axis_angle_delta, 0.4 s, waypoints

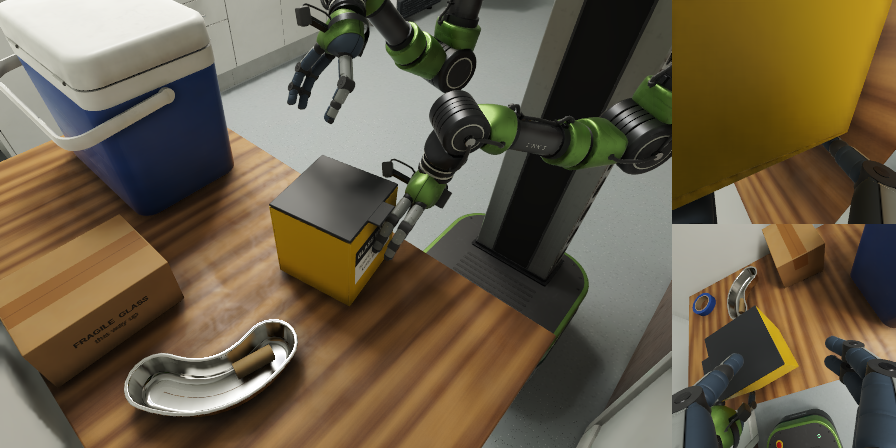R 541 -246 250, 63 4 -78, -22 -95 -22, 89, tips 0 -54 145, 12 53 147, -12 52 147. L 558 -55 59, 73 -1 -68, -66 -25 -70, 75, tips 0 47 145, 12 -46 146, -12 -45 146. Camera 975 225 632, -49 -49 -72, -69 72 -2

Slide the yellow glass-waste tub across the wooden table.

right position: 0.0 0.0 0.0; gripper: 9.0; thumb: 0.0 0.0 0.0; index: 0.0 0.1 0.0; middle: 0.0 0.0 0.0
left position: 0.8 -3.3 0.0; rotation: -0.06 0.01 1.00 6.4; gripper: 7.5; thumb: 0.0 0.0 0.0; index: 0.0 0.0 0.1; middle: 0.0 0.0 0.0
